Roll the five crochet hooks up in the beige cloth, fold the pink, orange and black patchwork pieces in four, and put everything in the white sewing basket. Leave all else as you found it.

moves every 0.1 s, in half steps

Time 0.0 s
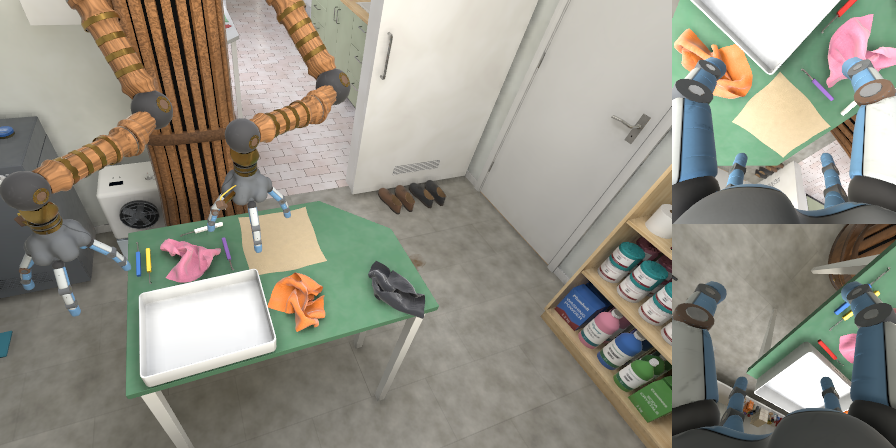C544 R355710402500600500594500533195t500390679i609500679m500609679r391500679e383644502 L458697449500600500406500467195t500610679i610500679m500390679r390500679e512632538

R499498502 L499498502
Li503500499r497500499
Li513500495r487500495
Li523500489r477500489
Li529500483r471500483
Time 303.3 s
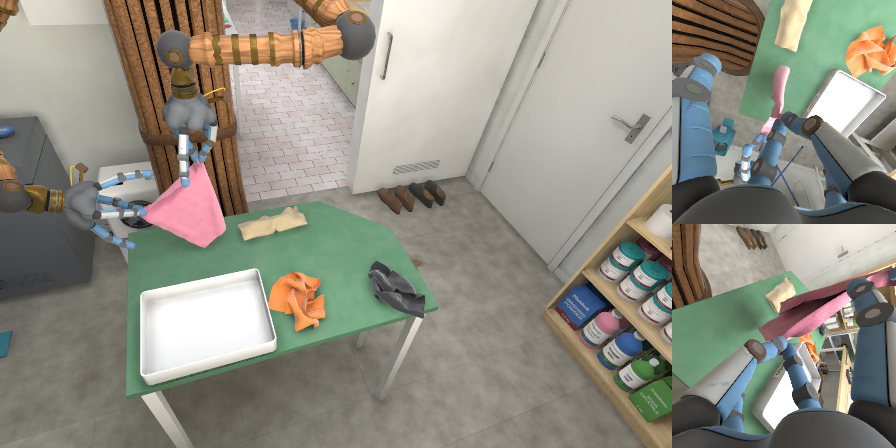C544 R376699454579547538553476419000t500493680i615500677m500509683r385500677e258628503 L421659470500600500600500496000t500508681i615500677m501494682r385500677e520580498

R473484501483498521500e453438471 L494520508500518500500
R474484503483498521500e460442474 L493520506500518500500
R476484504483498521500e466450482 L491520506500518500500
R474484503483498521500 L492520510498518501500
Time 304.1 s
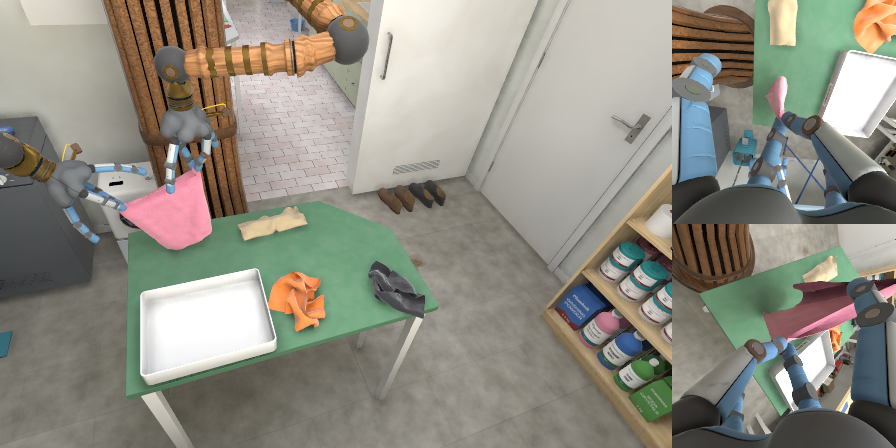C544 R364694453560576524562474426000t500493680i615500677m500509683r385500677e242605495 L417668472500600500596500471000t500508681i615500677m501494682r385500677e517582495

R483484505488496524500 L493518506500516500500e489498490
R485482506488494524500e498470469 L494518508500516500500e489498489
R485482506488496524500e502482477 L494518508498518501500
R485482506488496524500e503482474 L494518508498518501500
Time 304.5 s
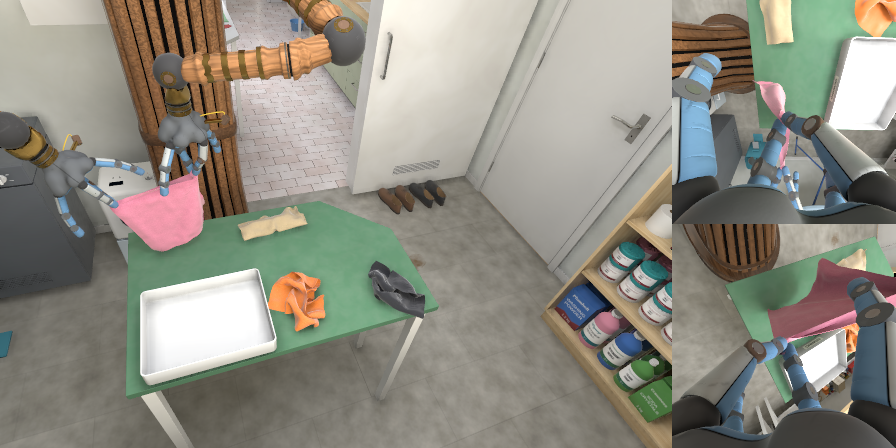C544 R359691453543589517569480430000t500493680i615500677m500509683r385500677e241599490 L414673473500600500590500457000t500508681i615500677m501494682r385500677e514582494

R483482507486496525500 L492518510500516500500
R485482506488496526500 L492518508500516500500
R487482506490496525500 L492518508500514500500
R487482506490498525500 L494520508500512500500
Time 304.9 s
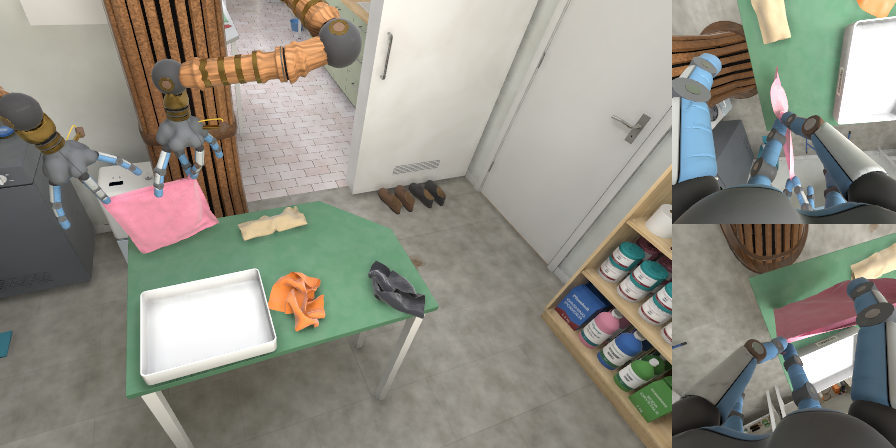C544 R355688454526596509574487434000t500493680i615500677m500509683r385500677e242594483 L412677475500600500585500447000t500508681i615500677m501494682r385500677e512584492

R488482508491500527500 L494520508500512500500
R489482507491500527500 L494518508500510500500
R491482506490500525500 L496518507500510500500
R491486506491500521500 L498514507499508498500
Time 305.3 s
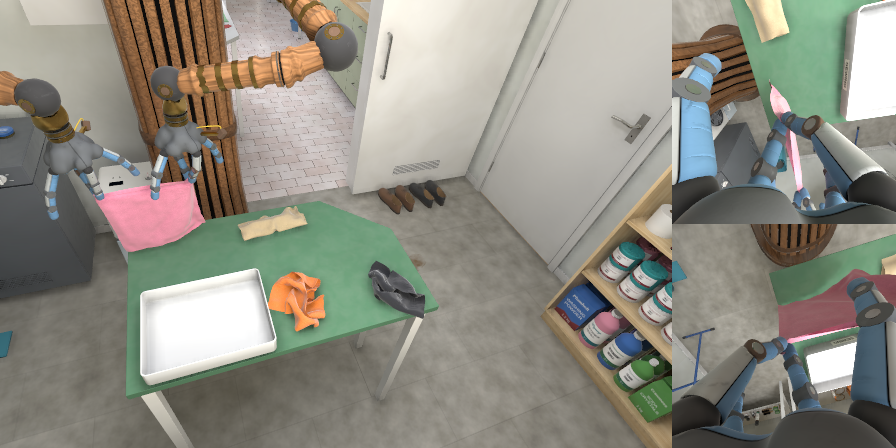C544 R352684455507600502576496435000t500493680i615500677m500509683r385500677e247591474 L410682475499600500580500440000t500508681i615500677m500494682r385500677e510585491

R493490506496500516500 L498510509499504498500
R495494505498500509500 L500504506500502500500
R497498503499500504500
hold
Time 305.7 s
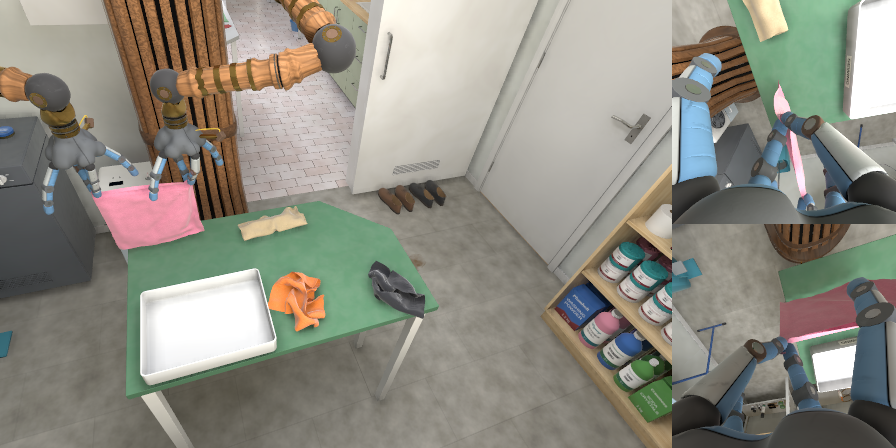C544 R351683455501600500576499435000t500493680i615500677m500509683r385500677e250590470 L409683476499600500579500438000t500508681i615500677m500494682r385500677e509586491

L505500505
hold
hold
hold
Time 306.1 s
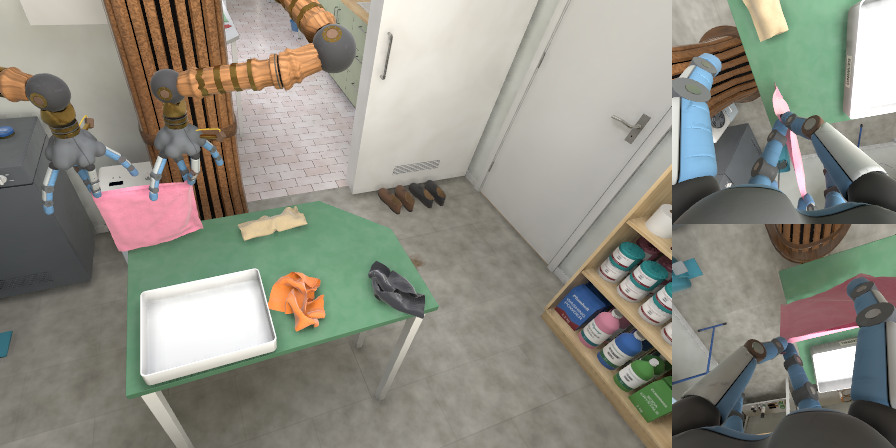C544 R351683455500600500576499435000t500493680i615500677m500509683r385500677e250590470 L409683476499600500579500438000t500508681i615500677m500494682r385500677e509586491

hold
hold
hold
hold
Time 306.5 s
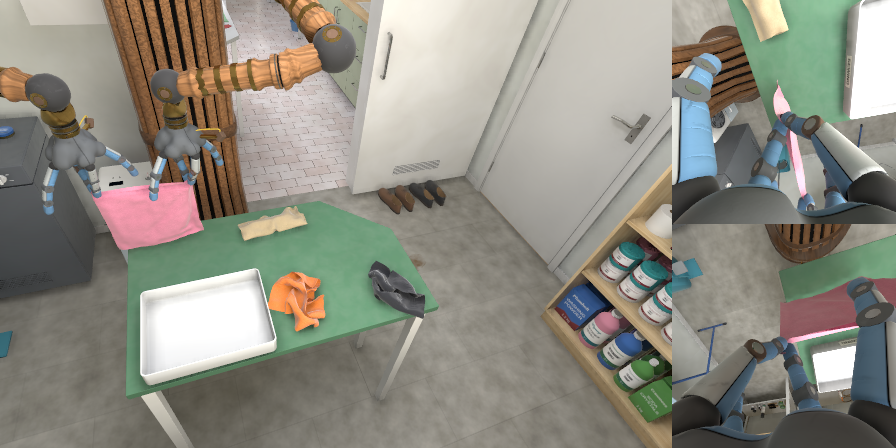C544 R351683455500600500576499435000t500493680i615500677m500509683r385500677e250590470 L409683476499600500579500438000t500508681i615500677m500494682r385500677e509586491

hold
hold
hold
hold
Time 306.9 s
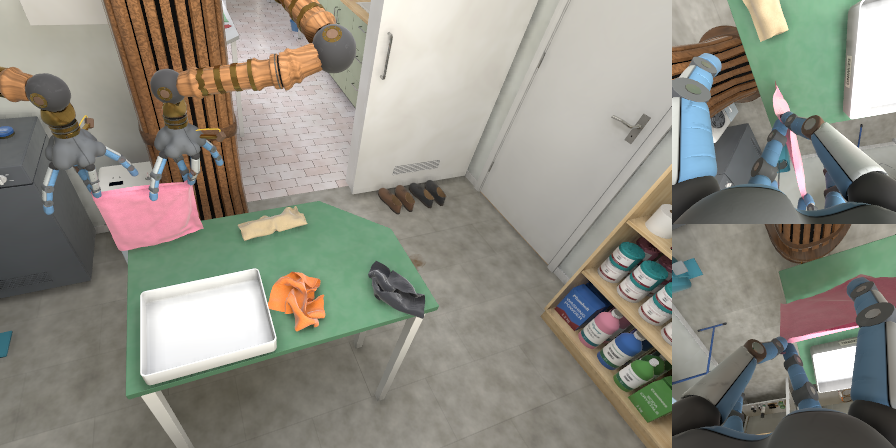C544 R351683455500600500576499435000t500493680i615500677m500509683r385500677e250590470 L409683476499600500579500438000t500508681i615500677m500494682r385500677e509586491

hold
hold
hold
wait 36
R498502501 L504502501
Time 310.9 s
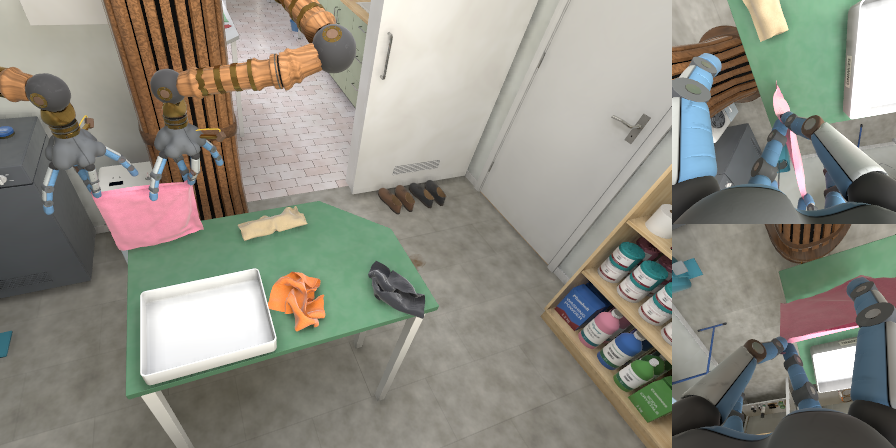C544 R351683455500600500576499435000t500493680i615500677m500509683r385500677e250590470 L409684476499600500579500438000t500508681i615500677m500494682r385500677e509586491

R499506498 L504504499
R498512494 L505510495
R497518490 L504516491
R499520488 L505520488
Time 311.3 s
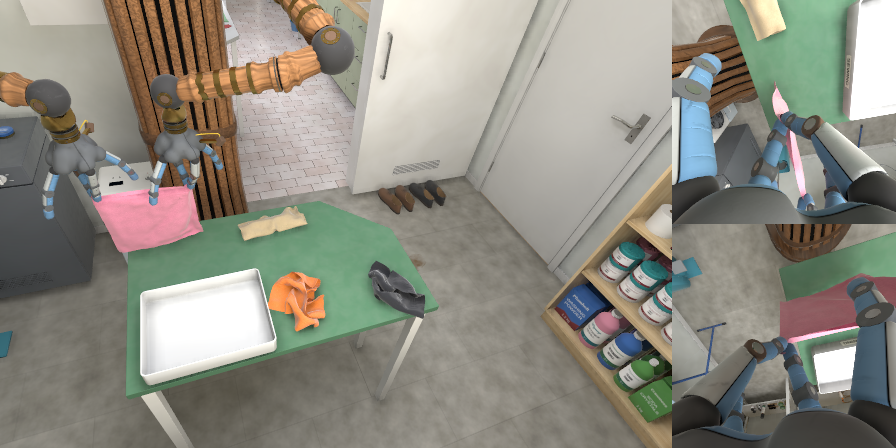C544 R351686453500600500576500435000t500493680i615500677m500509683r385500677e250591470 L409686473499600500578500438000t500508681i615500677m500494682r385500677e508587491

R500520485 L507520488
R502520483 L508518485
R505518482 L510516483
R507516479 L512516482
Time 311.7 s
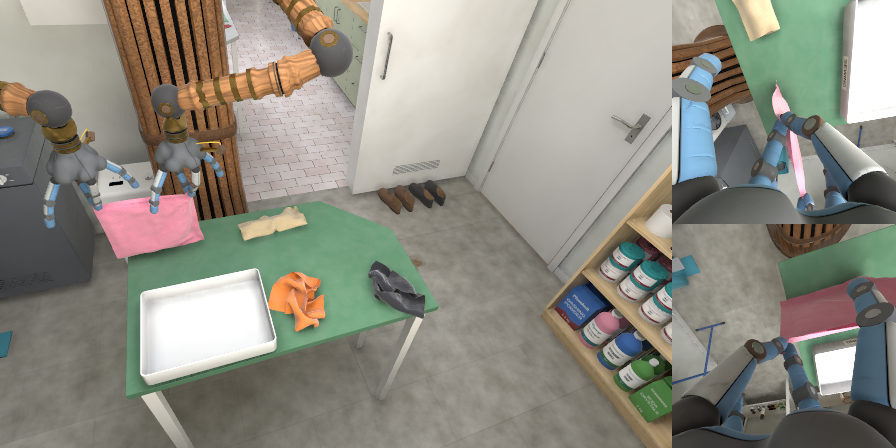C544 R352690449500600500576500435000t500493680i615500677m500509683r385500677e252593469 L410690469499600500579500438000t500508681i615500677m500494682r385500677e508589491

R507516479 L512516482
R507516479 L511516480
R507516479 L511516480
R506516478 L513516480
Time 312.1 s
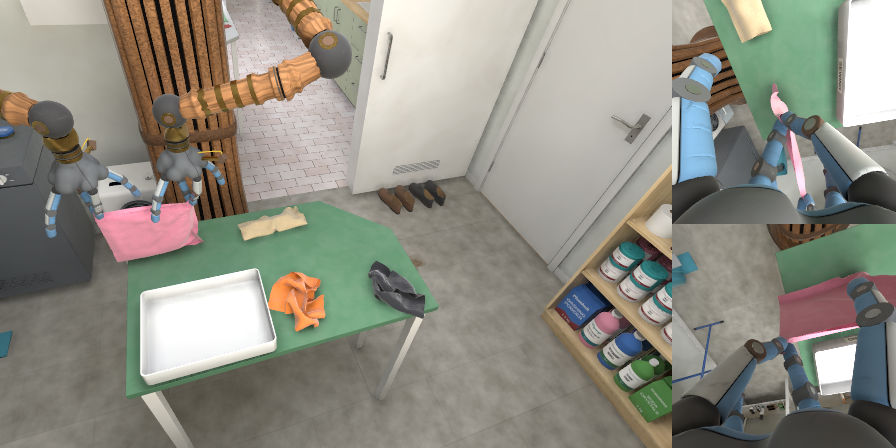C544 R353693444500600500576500435000t500493680i615500677m500509683r385500677e255595467 L412694465499600500578500438000t500508681i615500677m500494682r385500677e507590491

R506516478 L513514480e494496493
R507516479 L513514480
R507516479 L513516480
R506518478 L513520480
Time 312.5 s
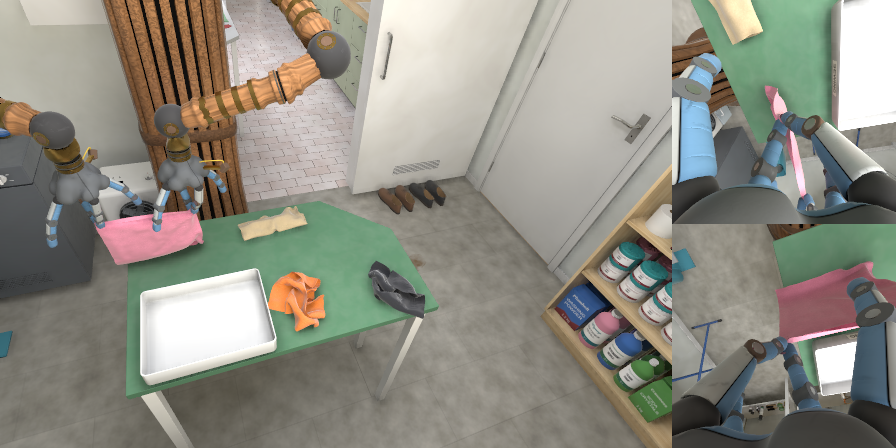C544 R355697439500600500576500435000t500493680i615500677m500509683r385500677e258597465 L413697459499600500578500438000t500508681i615500677m500494682r385500677e506590490

R506522478e520502482 L513522480
R508524477e522504482 L515522479
R508524477e521510486 L515522477499500498500
R508524477e522514488 L515522477
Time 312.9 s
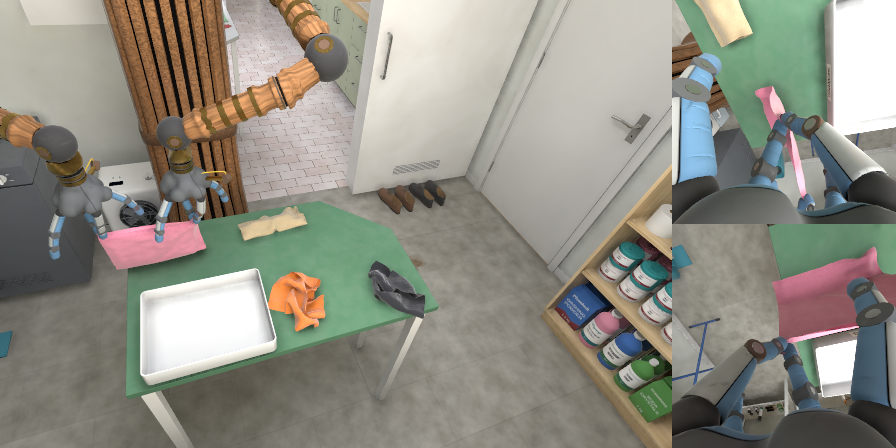C544 R357702434500600500576500435000t500493680i615500677m500509683r385500677e262598462 L415703454500600500578500438000t500508681i615500677m500494682r385500677e505592490

R506524476e522512488 L513522478
R506524476e522512490 L513522478
R506524476 L513524478
R508524477 L513524478
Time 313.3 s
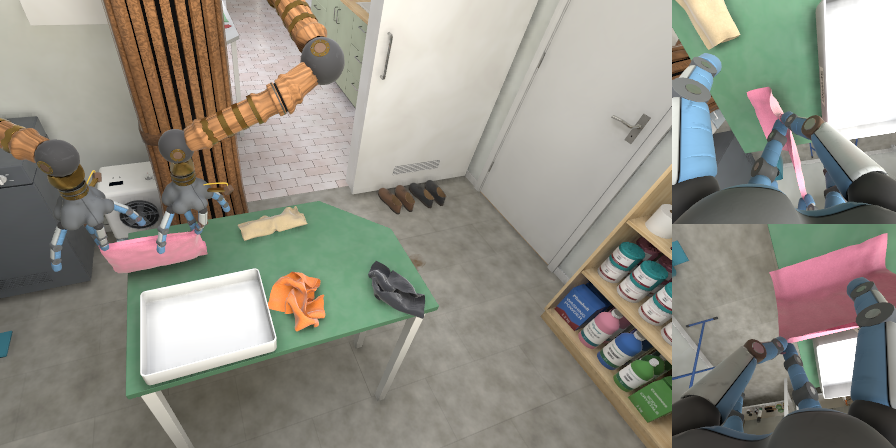C544 R359708427500600500576500435000t500493680i615500677m500509683r385500677e266600460 L417709448500600500578500438000t500508681i615500677m500494682r385500677e503593490

R508524477 L515522477
R508522475 L515522477
R508522475 L515522477
R506524478 L513522478
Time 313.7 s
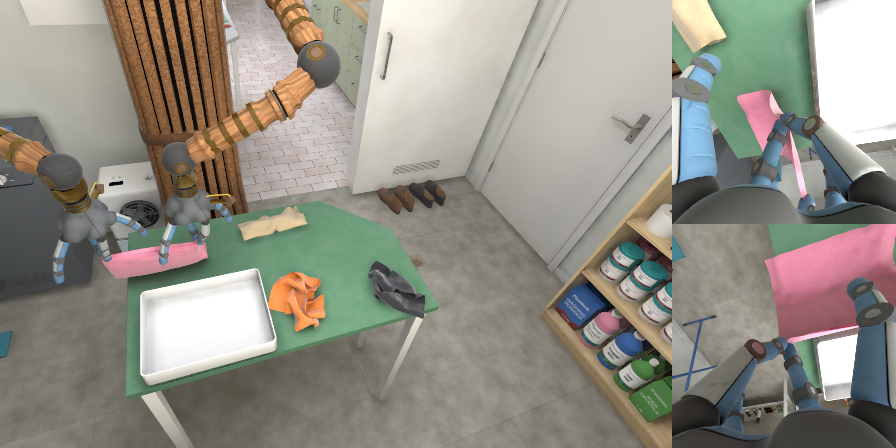C544 R361713422500600500576500435000t500493680i615500677m500509683r385500677e270603458 L419714442500600500578500438000t500508681i615500677m500494682r385500677e501596490

R506524478 L513522478
R506522478 L513522480
R507520479 L514520482
R504516484 L511514487
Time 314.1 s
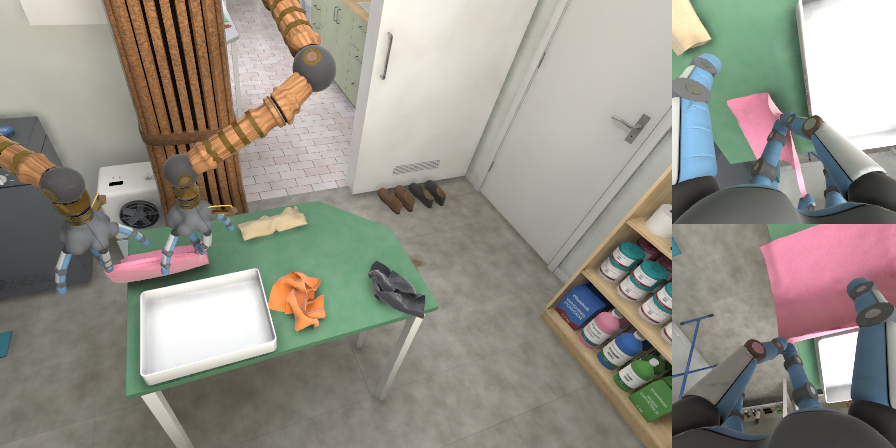C544 R363717417500600500576500435000t500493680i615500677m500509683r385500677e275605456 L421718438500600500578500438000t500508681i615500677m500494682r385500677e498598489

R502510491 L509508494
hold
L505500503
hold
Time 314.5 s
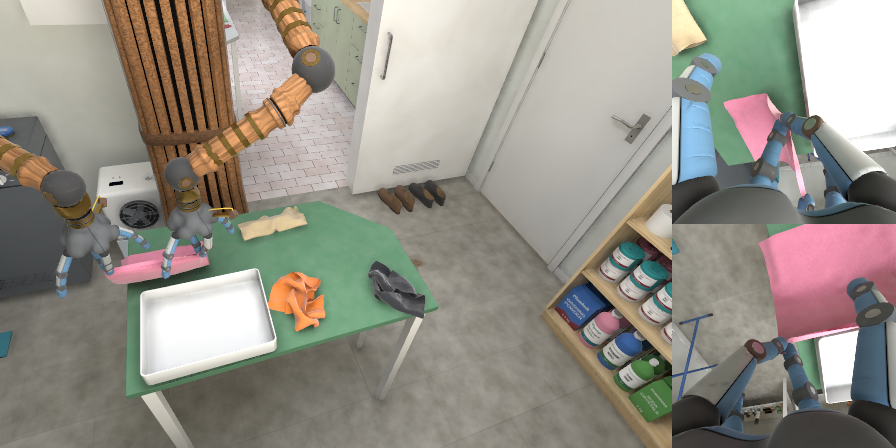C544 R363718416500600500576500435000t500493680i615500677m500509683r385500677e276606456 L422719436500600500578500438000t500508681i615500677m500494682r385500677e497599489

hold
hold
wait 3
R495500505 L503500510
R494502510 L502502514
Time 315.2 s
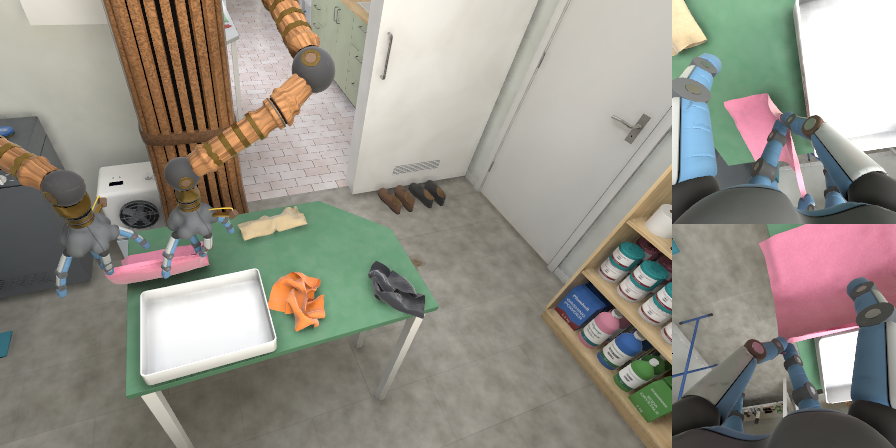C544 R363719416500600500576500435000t500493680i615500677m500509683r385500677e276606456 L421720437500600500578500438000t500508681i615500677m500494682r385500677e497599489

R491504519 L499504521
R488506526 L497504528e497500497
R487506530 L494506533
R486508531e491500506 L494506533
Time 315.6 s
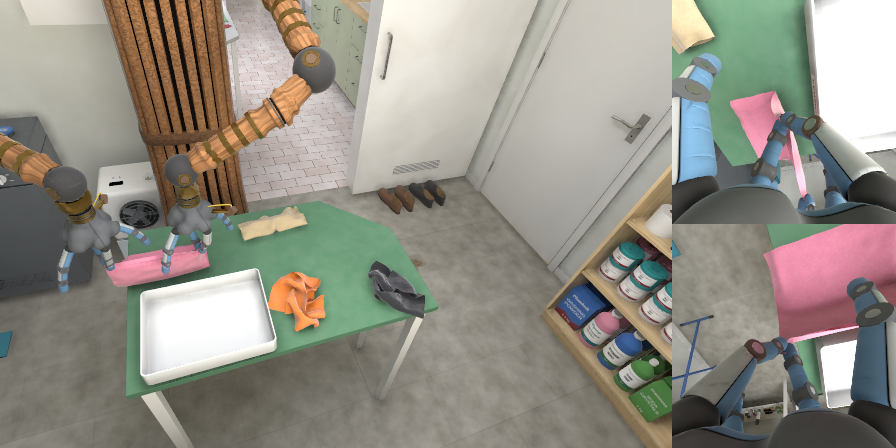C544 R362720421500600500576499435000t500493680i615500677m500509683r385500677e273607459 L420721441500600499578500438000t500508681i615500677m500494682r385500677e498599490

R486510531 L495508535
R486512531 L496512532
R487516530 L496516532
R489520530 L496518530
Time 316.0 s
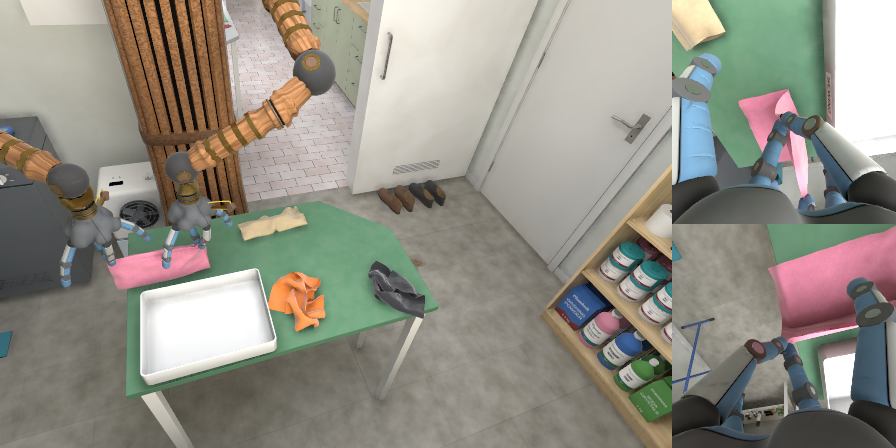C544 R359723428500600500576499435000t500493680i615500677m500509683r385500677e270608461 L417724448500600500578500438000t500508681i615500677m500494682r385500677e498602491

R487522528 L496520530
R487522528 L496522530
R489522528 L496522530
R489522528 L496520530
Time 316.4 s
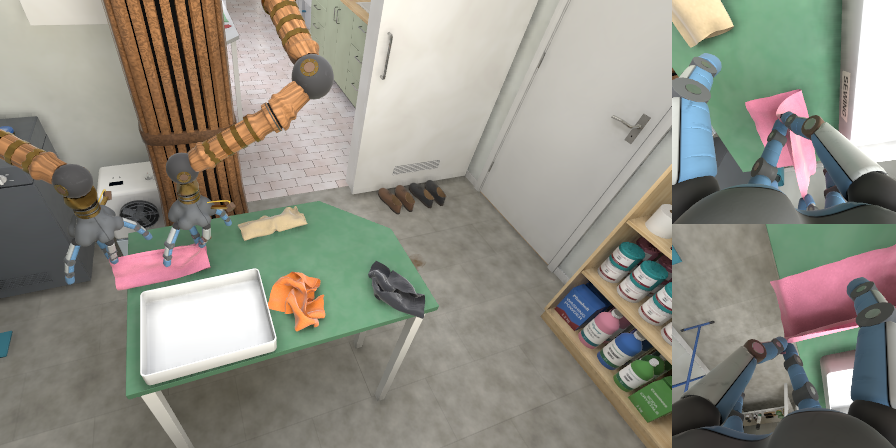C544 R357728433500600500576499435000t500493680i615500677m500509683r385500677e269611465 L415729454500600500578500438000t500508681i615500677m500494682r385500677e497606493

R487522528 L496520530
R487522528 L496522530
R488522526 L497522528
R488522526 L497520528
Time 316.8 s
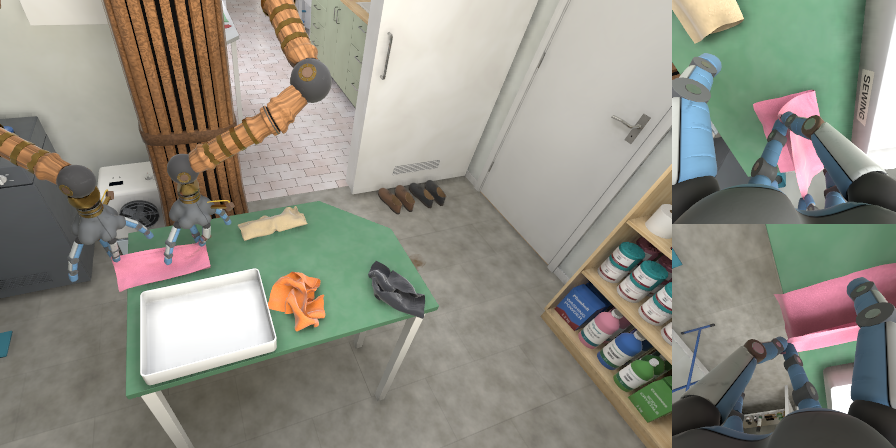C544 R355733439500600500576499435000t500493680i615500677m500509683r385500677e267613468 L413734459500600500578500438000t500508681i615500677m499494682r385500677e496609495

R490522525 L497520528
R490520525 L497520526
R490520523 L497520526e490510501
R490520523 L497520526
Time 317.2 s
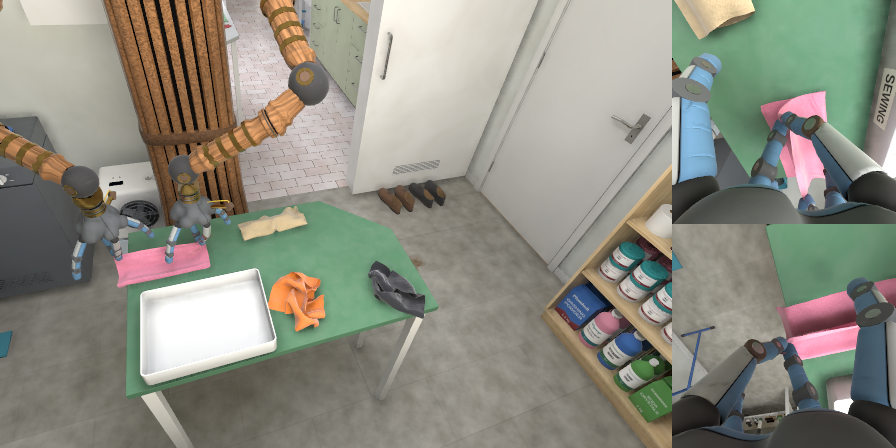C544 R353737443500600500576499435000t500493680i615500677m500509683r385500677e267615471 L412738464500600500578500438000t500508681i615500677m500494682r385500677e495612496

R488522524 L497520526
R490522523e501506504 L497520526
R490520523e503504503 L498518523
R491518521e502508508 L500518523
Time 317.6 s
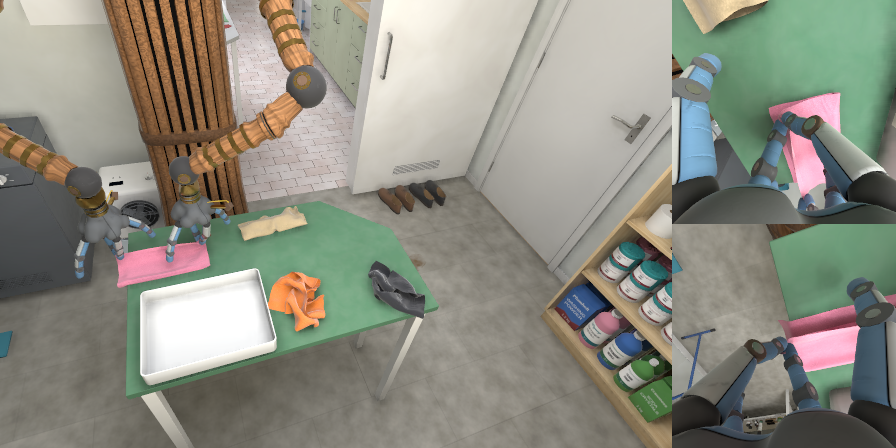C544 R352741447500600500576500435000t500493680i615500677m500509683r385500677e266617473 L410742468500600500578500438000t500508681i615500677m500494682r385500677e493615498

R492516517 L499516521
R492516515 L500516516
R493514512 L501512512
R495512512 L503512512
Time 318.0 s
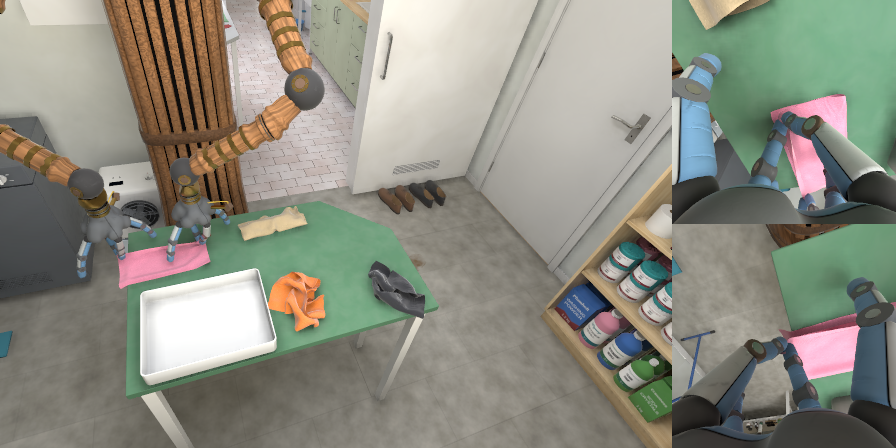C544 R351745451500600500576499435000t500493680i615500677m500509683r385500677e266618475 L409746471500600500578500438000t500508681i615500677m500494682r385500677e492618499

R494510510 L503508510
L504504507
L504502507
R497502503
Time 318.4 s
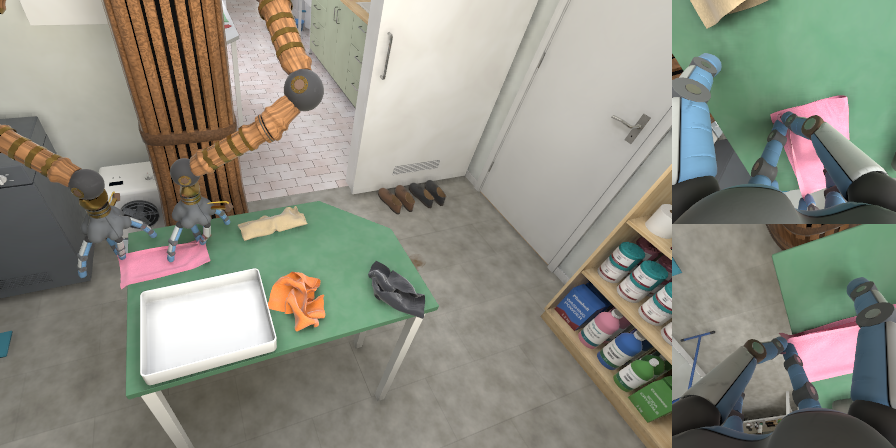C544 R351746451500600500576499435000t500493680i615500677m500509683r385500677e266619476 L409747472500600500578500438000t500508681i615500677m499494682r385500677e492619500

hold
hold
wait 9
R497500503498500499500 L505500503499500496500
R497500503495500495500 L503498503494500493500
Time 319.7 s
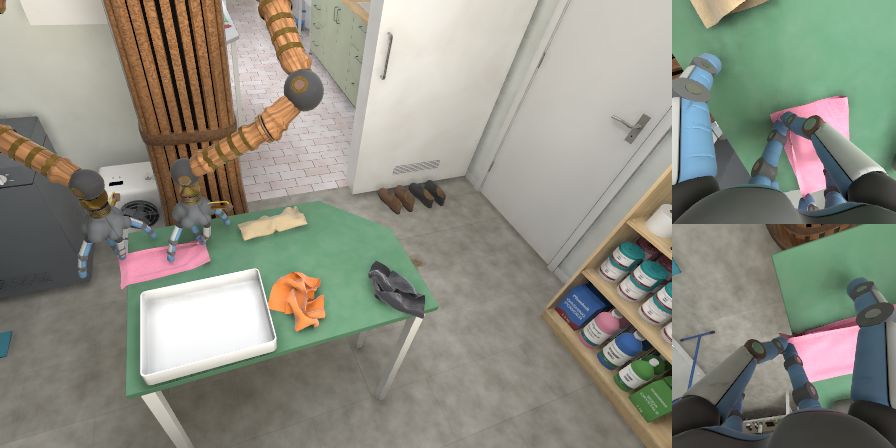C544 R351746451501600499576499435000t500493680i615500677m500509683r385500677e266619477 L409747472500600499578499438000t500508681i615500677m499494682r385500677e491619500

R495500505490500492500 L502498506489500489500
R493500506486500487500 L500500508486500485500
R493500506483500484500 L500500508485500481500
R494500508481500482500 L500498508482500480500
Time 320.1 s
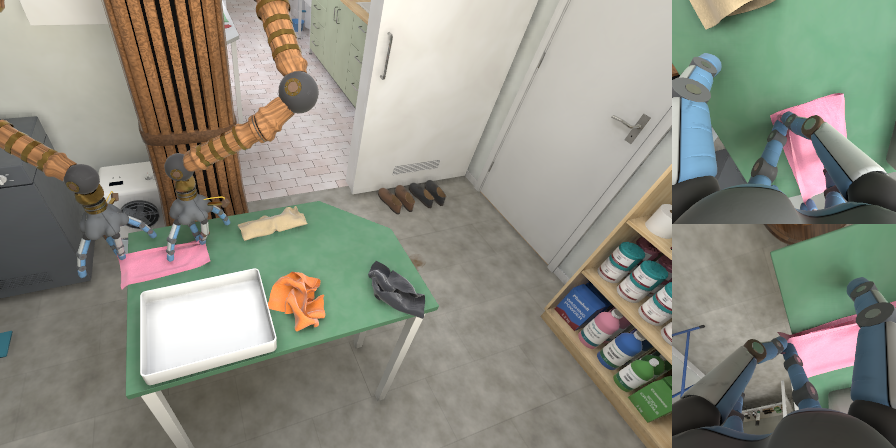C544 R350746452510599490575486436000t500493680i615500677m500509683r385500677e260619484 L409747472510599490577486438000t500508681i615500677m499494682r385500677e487620499

R494500508481500482500 L500498508480500480500
R493500506481500482500 L500498506481498482500
R495500505484500486500 L502500506485498483500
R498500507489500489500e484514556 L503500505488500487500
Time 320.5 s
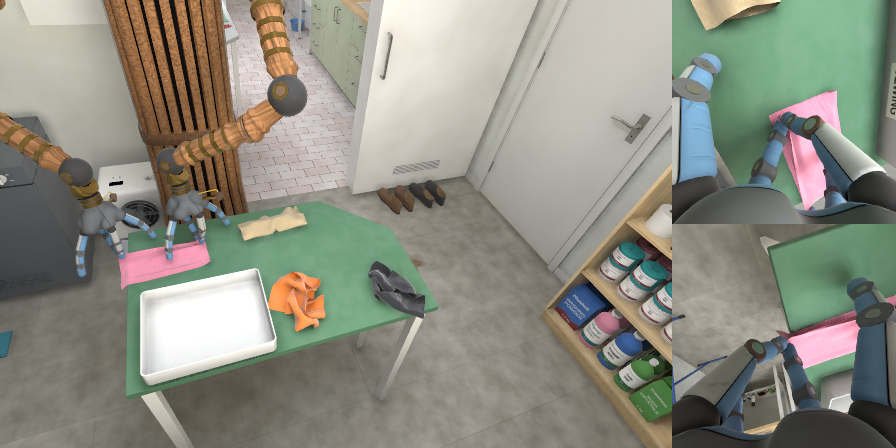C544 R350746452521595478573470439000t500493680i615500677m500508683r385500677e253620497 L408746473520596478575471441000t500508681i615500677m499494682r385500677e480623498

R498502507491500490500e492530585 L503500505489500489500
R497502505490500492500e501544618 L502500506491498490500
R497500503490502492500e513550631 L500498506491498490500
R496498501492502494500e519542609 L500498506491500488500
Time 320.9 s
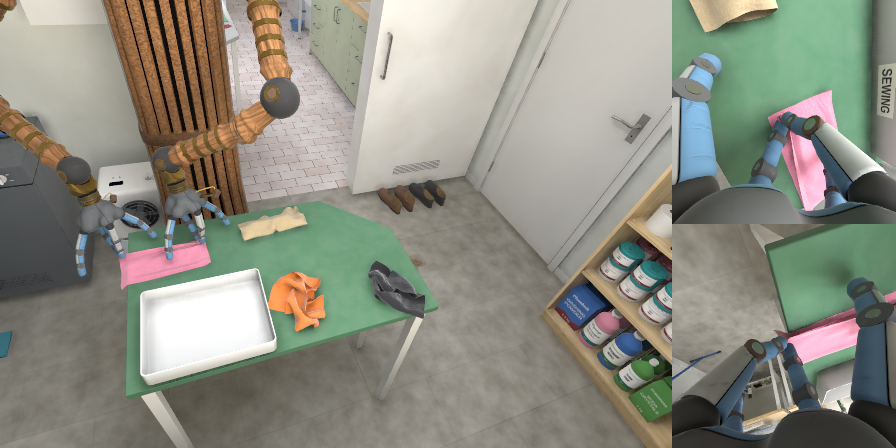C544 R350746452529591471570460441000t500493680i615500677m500508683r385500677e253628519 L408746473528591471573460444000t500508681i615500677m499494682r385500677e475625498

R498498499495500495500e514524558 L502500506491500488500
Re505508517 L503500503491498490500
R499500496 L502500501492498492500
hold
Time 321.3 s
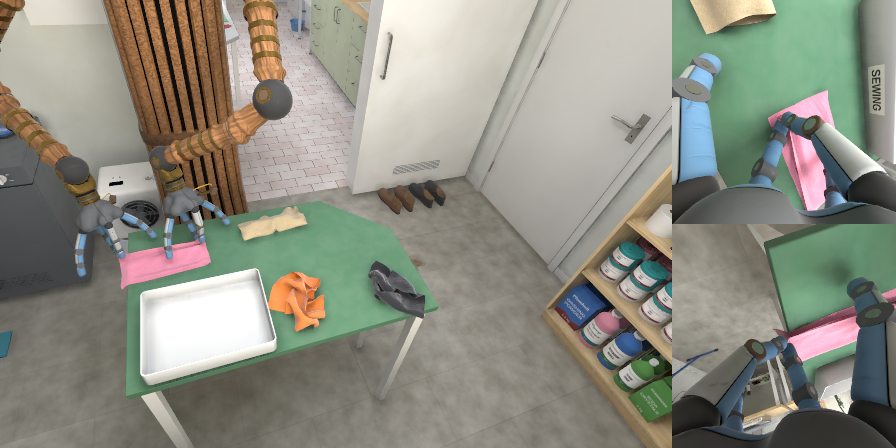C544 R350746452531590469569457442000t500493680i615500677m500508683r385500677e254631526 L408746473534588466570452447000t500508681i615500677m499494682r385500677e470627498

L503500505497500497500
hold
hold
hold
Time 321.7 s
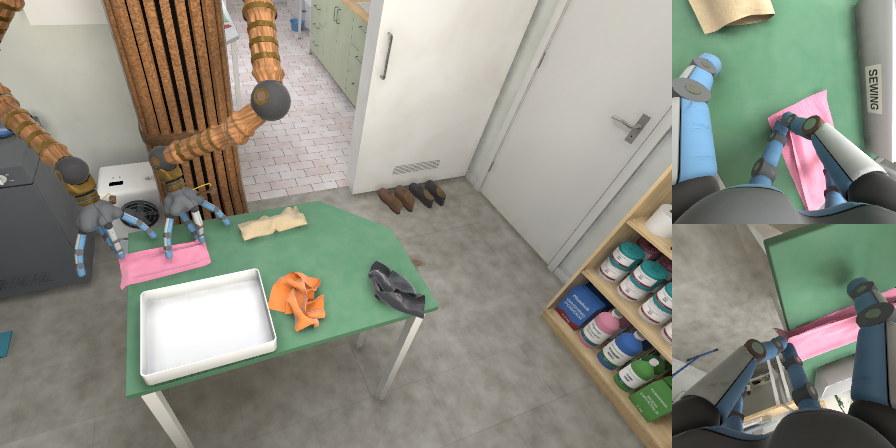C544 R350746452531590469569457442000t500493680i615500677m500508683r385500677e254631526 L408746473535587464569450447000t500508681i615500677m499494682r385500677e469627498

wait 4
L505498503
hold
hold
Rt500519488
Rt500511492i507500497m500478488r493500497 Lt500488491i507500497m501519489r493500497
Rt500492498i517500491m500501495r480500489 Lt500508498i519500490m501497496r483500491
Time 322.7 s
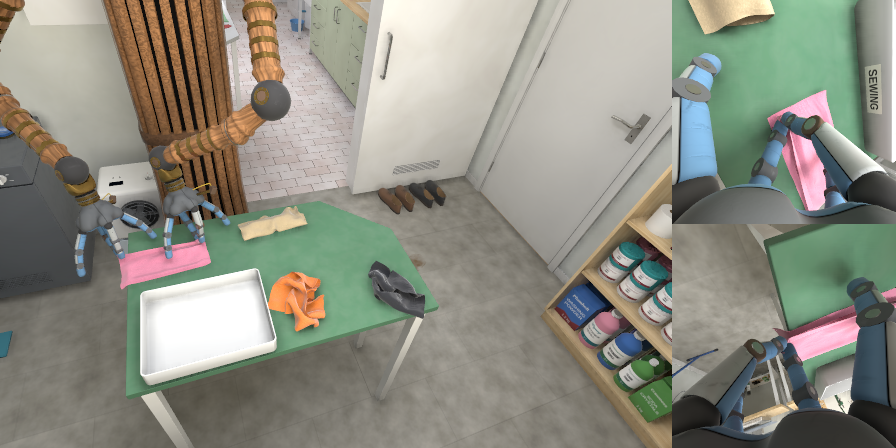C544 R350746452531590469569457442000t500493680i615500677m500508683r385500677e254631526 L408746473535587464569450447000t500508681i615500677m499494682r384500677e470627498

Rt500480500i526500484m500518496 Lt500518498i524500486m502479497r473500483
R501498502499500498500t500479499m499526498r480500487 Lt500523500i522500485m503472499r477500484
Rt500483500i515500488m499525499r485500489 Lt500517499i514500489m502473498r485500488
R503498503500500500500t500493499i508500493m500513500r489500491 Lt500506499i508500493m500487500r493500494
